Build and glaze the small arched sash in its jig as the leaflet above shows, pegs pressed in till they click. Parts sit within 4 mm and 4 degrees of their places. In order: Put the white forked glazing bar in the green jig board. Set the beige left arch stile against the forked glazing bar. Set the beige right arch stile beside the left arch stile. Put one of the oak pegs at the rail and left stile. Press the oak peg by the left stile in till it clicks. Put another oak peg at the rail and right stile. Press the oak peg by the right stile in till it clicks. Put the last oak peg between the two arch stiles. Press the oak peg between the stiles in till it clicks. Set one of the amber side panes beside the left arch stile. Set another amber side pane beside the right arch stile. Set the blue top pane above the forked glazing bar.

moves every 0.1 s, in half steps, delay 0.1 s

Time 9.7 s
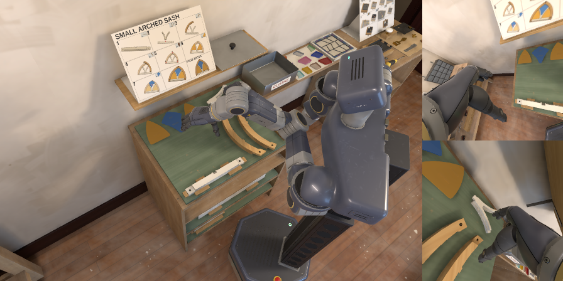C555 R543789518528594519443500582096t515488623i523606624m506606625r490540566l479539560e611766455 L503709407500600500594500465096t515512623i521394624m504394625r487393622l472396602e585705409

hold
hold
R489510514t500507501i500489501m500493500 L492512482500510500500
R476524530t500512501i500485501m500488500 L483524466500520500500
R469530538t500512501i501487500m500488500 L475534454500528500500
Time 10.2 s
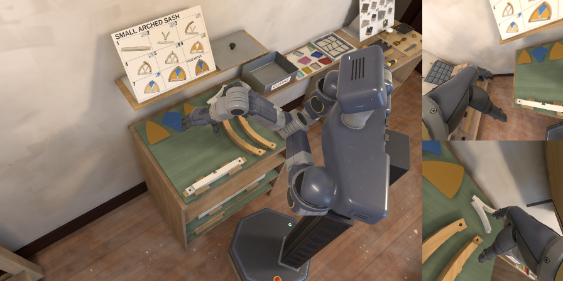C555 R543790520528594519443500582096t515489623i523602625m506605625r490540566l479539560e610766455 L503710406500600500592500462096t515512623i521394624m504394625r487393622l472396602e584705409

R470530540t500512500i501489500m500488500 L472538447500532500500
R470530540t500512500i500495500m500488500 L473540444502534499500
R472530541t500506500i500495500m500490500 L473540444502536499500e436486493
R472528541t500505500i500496500m500495500 L472540442500536500500e440468494
R470530540t500504500i500497500m500499500 L473540444500534500500e444452492
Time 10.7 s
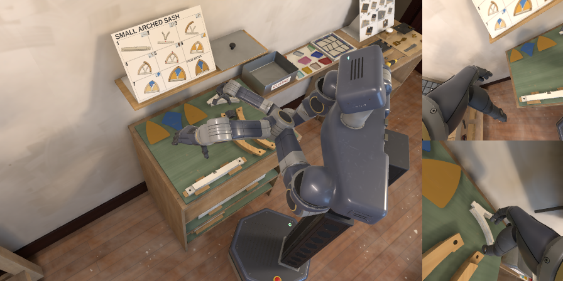C555 R534799532529594519444501583062t515508624i524585625m506585625r490540566l479539560e603762464 L495721393501600500577499436096t515512623i521394624m504394625r487393622l472396602e570703408

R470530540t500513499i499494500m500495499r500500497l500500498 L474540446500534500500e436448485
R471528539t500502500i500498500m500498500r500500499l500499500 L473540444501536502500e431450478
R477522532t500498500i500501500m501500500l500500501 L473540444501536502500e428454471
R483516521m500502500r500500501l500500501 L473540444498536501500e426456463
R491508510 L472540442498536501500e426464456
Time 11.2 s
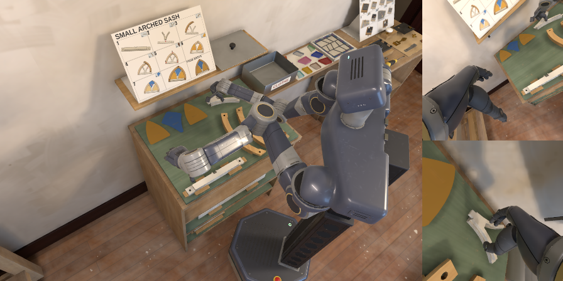C555 R526808543529594519444501583052t515514624i524581625m506581625r490540565l479539559e595754471 L487732378500600501551500414096t515512623i521394624m504394625r487393622l472396602e552690403

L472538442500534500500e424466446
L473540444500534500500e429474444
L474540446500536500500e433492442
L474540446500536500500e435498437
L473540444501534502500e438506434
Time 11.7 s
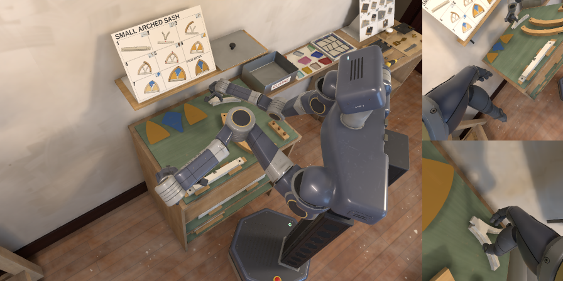C555 R525809544528594519443500583056t515511624i524582625m506582625r490540566l479539560e593753472 L479744364501600500519500402096t515512623i521394624m504394625r487393622l472396602e532682389

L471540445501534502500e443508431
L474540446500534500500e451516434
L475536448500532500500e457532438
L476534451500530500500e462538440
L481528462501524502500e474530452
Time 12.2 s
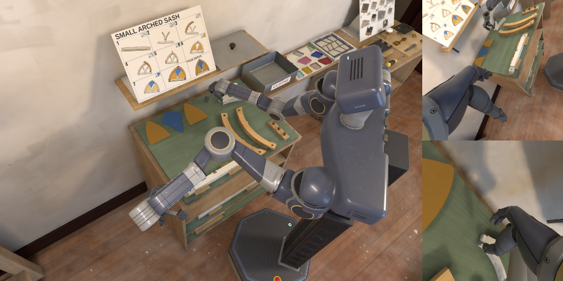C555 R525809544528594519443500582056t515511624i524582625m506582625r490540566l479539560e593753472 L471755349501600500486500401096t515512623i521394624m504394625r487393622l472396602e517686371

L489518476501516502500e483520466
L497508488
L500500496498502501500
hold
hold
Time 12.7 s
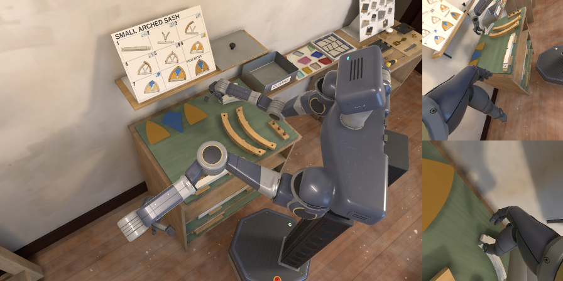C555 R525809544528594519443500582056t515511624i524582625m506582625r490540566l479539560e593753472 L468760343500600500473500404096t515512623i521394624m504394625r487393622l472396602e513691364

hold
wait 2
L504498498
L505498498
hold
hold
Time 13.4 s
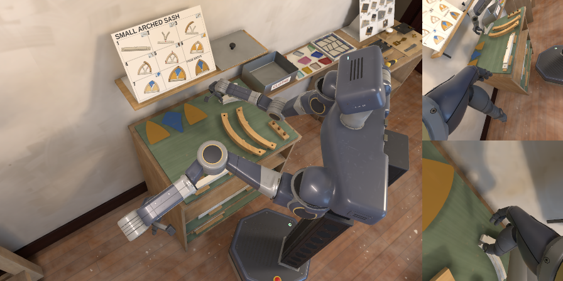C555 R525809544528594519443500582056t515511624i524582625m506582625r490540566l479539560e593753472 L468760343500600500473500404096t515512623i521394624m504394625r487393622l472396602e513691364

L502498499
hold
R506498499
R527498506
R551498510500498500500
R565500513
R566498515500498500500
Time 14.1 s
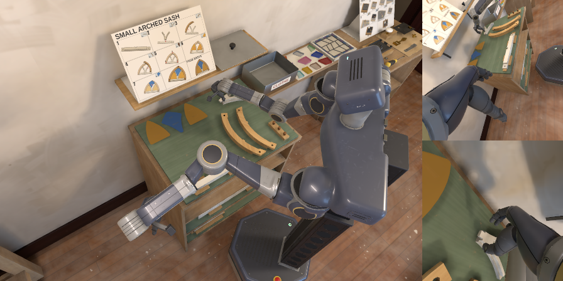C555 R530809546528594520443500582056t515511624i524582625m506582625r490540566l479539560e597756471 L468760343500600500473500404096t515512623i521394624m504394625r487393622l472396602e513691364

R556498512
R542498510
R522498505
hold
hold
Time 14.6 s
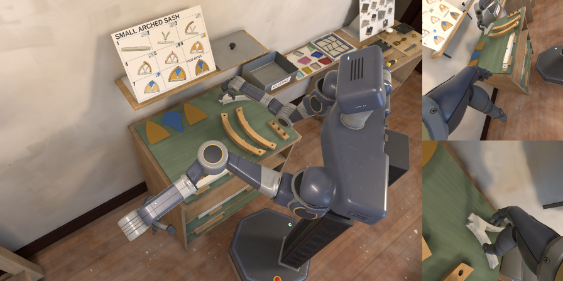C555 R543809549528594520442500582056t515511624i524582625m506582625r490540566l479539560e605760468 L468759343500600500473500404096t515512623i521394624m504394625r487393622l472396602e513691364

hold
R503498497
hold
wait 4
R501500502
hold
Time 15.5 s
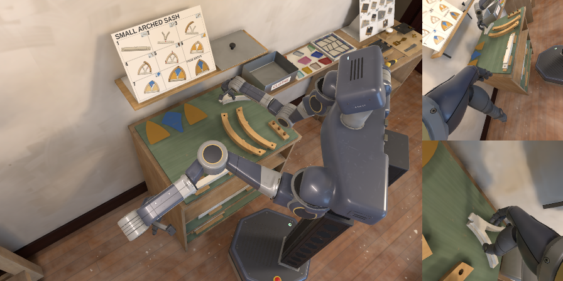C555 R543809549528594520442500582056t515511624i524582625m506582625r490540566l479539560e605760468 L468759343500600500473500404096t515512623i521394624m504394625r487393622l472396602e513691364

hold
hold
R493508510
R487520519
R488524516
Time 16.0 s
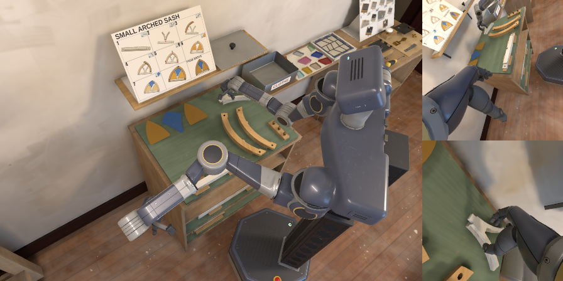C555 R542811551528594520442500582056t515511624i524582625m506582625r490540566l479539560e604759469 L468759343500600500473500404096t515512623i521394624m504394625r487393622l472396602e513691364

R495526509
R499524503501498502500
R501520497
R503510497
hold
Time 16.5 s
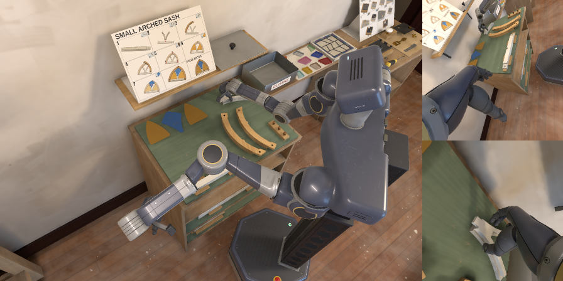C555 R540817553528594520442500581056t515511624i524582625m506582625r490540566l479539560e601757472 L468759343500600500473500404096t515512623i521394624m504394625r487393622l472396602e513691364

hold
Rt501509500i497493500m498493500
Rt502517500i499493501m497493502
Ri500493501m498493502
Rt501511500i500493501m499493502
Rt502515499i500493501m499492502
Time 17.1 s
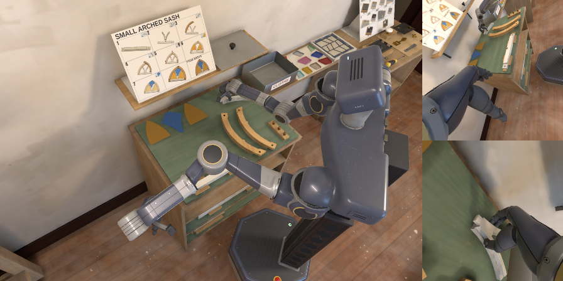C555 R540817553528594520442500581039t516523625i523575626m503578627r490540566l479539560e602757471 L468759343500600500473500404096t515512623i521394624m504394625r487393622l472396602e513691364

Rt502520497i499493501
Rt503524495i499493501m500491501
Rt502523495i499492500m500489499
Rt501520495i500489499
Rt500518496
hold
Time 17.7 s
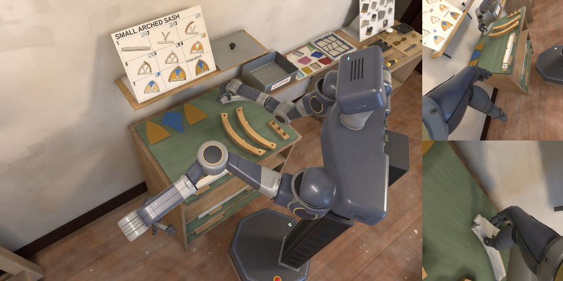C555 R540817553527594521441499581036t517525626i522574629m502578631r490540566l479539560e602757471 L468759343500600500473500404096t515512623i521394624m504394625r487393622l472396602e513691364

hold
R504486500
R506468499
R504456489
R505456472
R510464448
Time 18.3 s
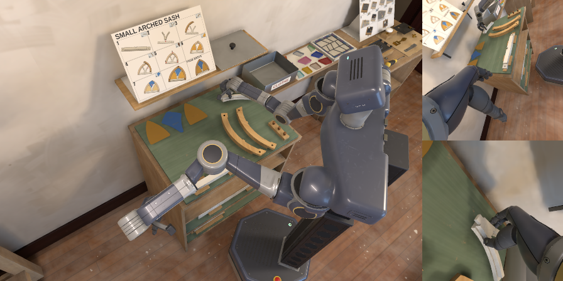C555 R540812552527594520441500581036t517524626i522574629m502577631r490540566l479539560e603758471 L468759344500600500473500404096t515512623i521394624m504394625r487393622l472396602e513691364

R511478432
R509486437e522518471
R508490455
R505496478
R501498493
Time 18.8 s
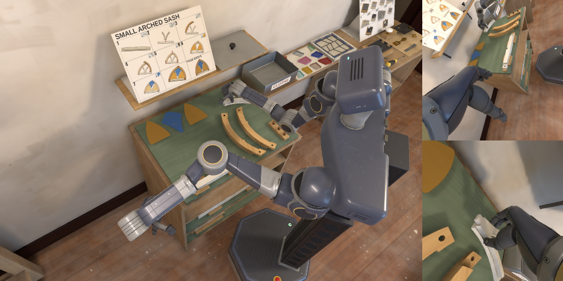C555 R542806538527594520441499581036t517524626i522574629m502577631r490540566l479539560e609764462 L468759343500600500473500404096t515512623i521394624m504394625r487393622l472396602e513691364

hold
hold
hold
R498498475500490500500
R491498451500478500500
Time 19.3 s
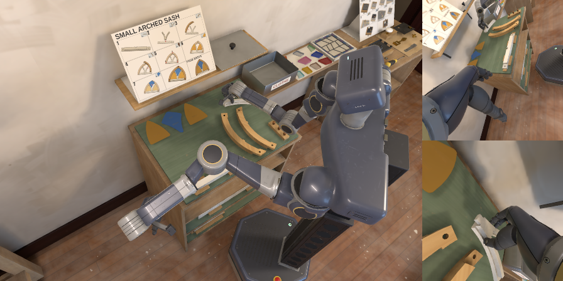C555 R542806537527594520442500581036t517524626i522574629m502577631r490540566l479539560e609764461 L468759343500600500473500404096t515512623i521394624m504394625r487393622l472396602e513691364

R488498433502470499500
R485496421503466501500
R483496418501464502500
R483498418500462500500
R484498420502462499500
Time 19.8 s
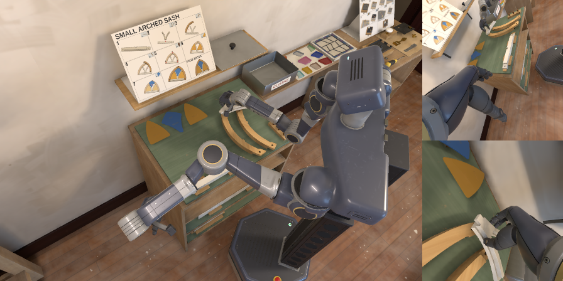C555 R538805519520594528421499562036t517524626i522574629m502577631r490540566l479539560e615768450 L468759343500600500473500404096t515512623i521394624m504394625r487393622l472396602e513691364

R484498420500464500500
R485498421500464500500
R485498421500464500500
R484498420501464502500
R484498420501462502500
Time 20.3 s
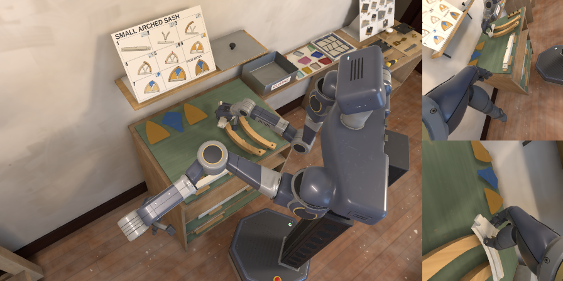C555 R532805497509594534405499530036t517524626i522574629m502577631r490540566l479539560e621770438 L468759343500600500473500404096t515512623i521394624m504394625r487393622l472396602e513691364

R484498420500462500500
R484498420500464500500
R485498421501464502500
R486498423501464502500
R485498421500464500500
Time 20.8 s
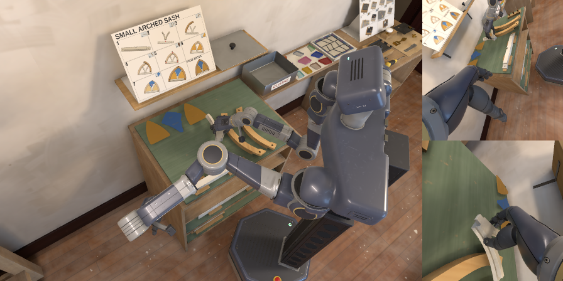C555 R527805475496593536400498495036t517524626i522574629m502577631r490540566l479539560e625770430 L468759343500600500473500404096t515512623i521394624m504394625r487393622l472396602e513691364

R485498421500462500500
R485498421501462502500
R485498421501464502500
R485498421500464500500
R484498424502464499500
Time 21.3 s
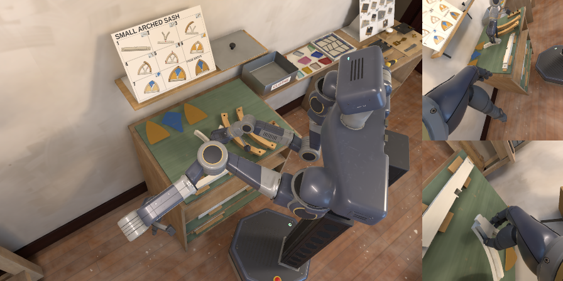C555 R521805453483593533408497461036t517524626i522574629m502577631r490540566l479539560e626770429 L468760343500600500473500404096t515512623i521394624m504394625r487393622l472396602e513691364

R484504429503466501500
R484510435501470502500
R486518458498482501500
R489524481
R494516496
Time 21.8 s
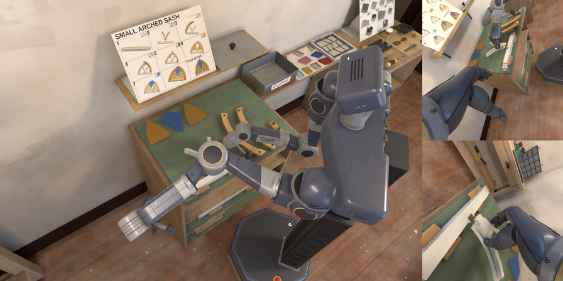C555 R516807435474593528423498436036t517524626i522574629m502577631r490540566l479539560e623770434 L468760343500600500473500404096t515512623i521394624m504394625r487393622l472396602e513691364

hold
R502498499
hold
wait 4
R503498503
hold
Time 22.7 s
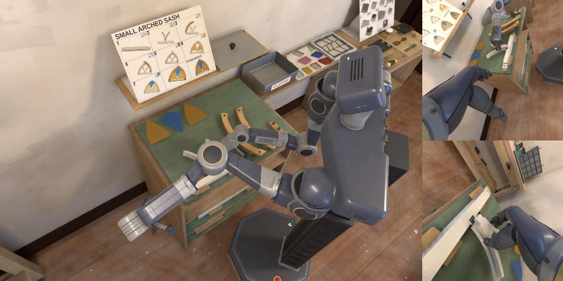C555 R515809434474593527423498436036t517524626i522574629m502577631r490540566l479539560e623770435 L468760343500600500473500404096t515512623i521394624m504394625r487393622l472396602e513691364

hold
hold
R499504498503500501500
R497512497503500503500
R499514498
R502514499
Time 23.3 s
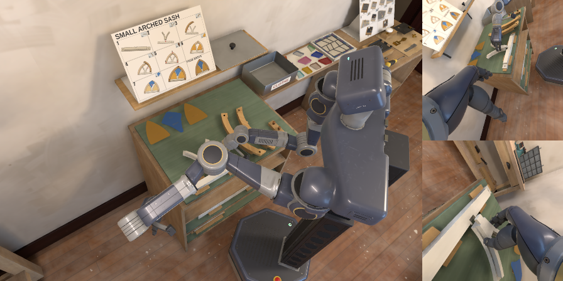C555 R514811434474592529423498436036t517524626i522574629m502577631r490540566l479539560e623770435 L468760343500600500473500404096t515512623i521394624m504394625r487393622l472396602e513691364

hold
hold
hold
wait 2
R502500499
R502500499499500498500
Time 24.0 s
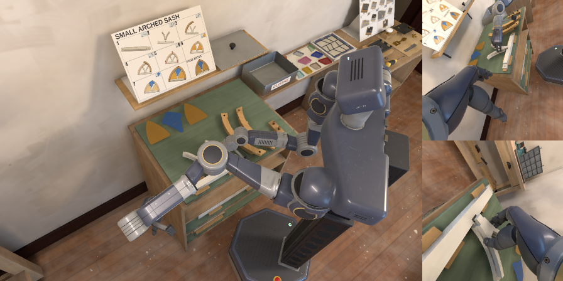C555 R514813434473592529423498436036t517524626i522574629m502577631r490540566l479539560e623770435 L468760343500600500473500404096t515512623i521394624m504394625r487393622l472396602e513691364

R502502499
R501502502
R501502502
R503502501
R503506501
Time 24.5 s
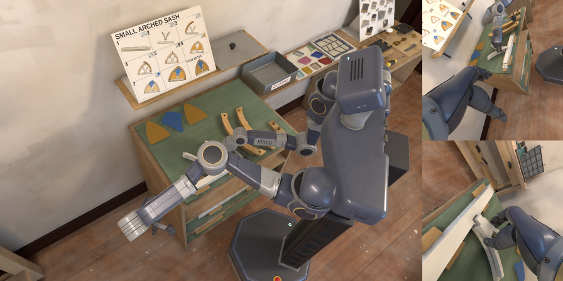C555 R514814434474592528423498436036t517524626i522574629m502577631r490540566l479539560e622770435 L468760343500600500473500404096t515512623i521394624m504394625r487393622l472396602e513691364

R503508501
R502510499
R504510498
R504506498
R504504498
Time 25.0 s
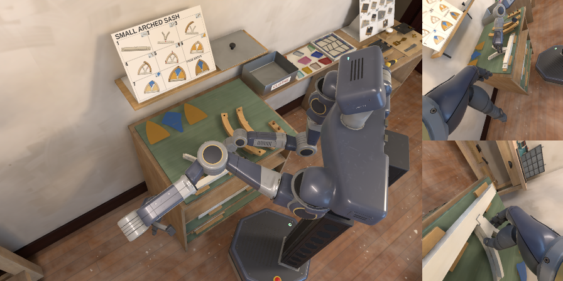C555 R514816434474592528423498436036t517524626i522574629m502577631r490540566l479539560e623770435 L468760343500600500473500404096t515512623i521394624m504394625r487393622l472396602e513691364

hold
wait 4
R503500501t499502499i500495499m500495499
Rt500499500i500499500m500499500
Rt500499500i500502500m500502500
Rt500499500i499504500m500503500
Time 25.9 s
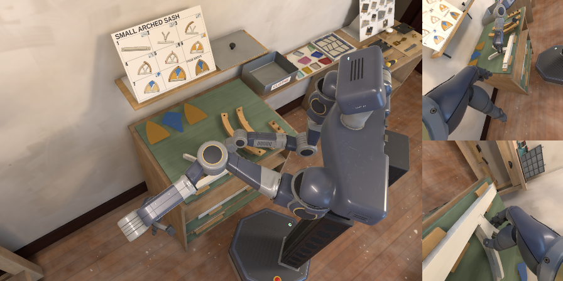C555 R514817434474592528423498436039t517522626i522574629m502577631r490540566l479539560e623770435 L468760343500600500473500404096t515512623i521394624m504394625r487393622l472396602e513691364

Rt500498499i499504499m499504499
Rt500495499i499507498m501504498
Rt499490498i501508497m503506496
Rt499488499i501509498m504506496
Rt499492499i502504499m503503497
hold
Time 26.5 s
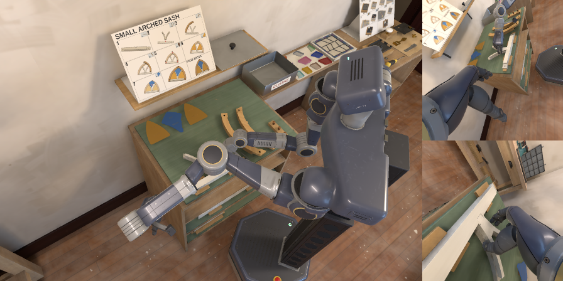C555 R514817434474592528423498436057t516513625i522584626m504585627r490540566l479539560e623770435 L468760343500600500473500404096t515512623i521394624m504394625r487393622l472396602e513691364

Rt499500500i501499500m501499500
Ri500499500m501499500
Ri500499500
Ri500499500
hold
R502486499t500504500i500496500m500495500
R502464499i500496500
R510452509t500504500i500496500
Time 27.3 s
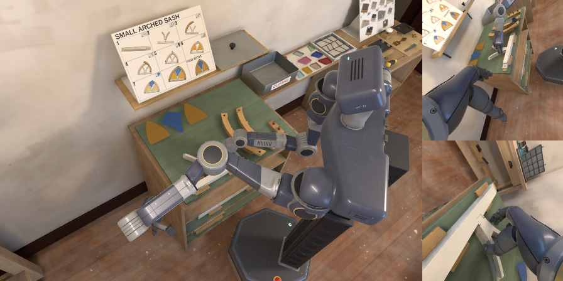C555 R514816434474592528423498436058t515510625i523584626m507584626r490540566l479539560e623770435 L468760343500600500473500404096t515512623i521394624m504394625r487393622l472396602e513691364

R524456524497502497500t500507500i500497500m500496499
R539468544492504492500t500501500i500499500m500499500
R555484561489504490500
R565496572487504490500m500501500
R566498576487504490500
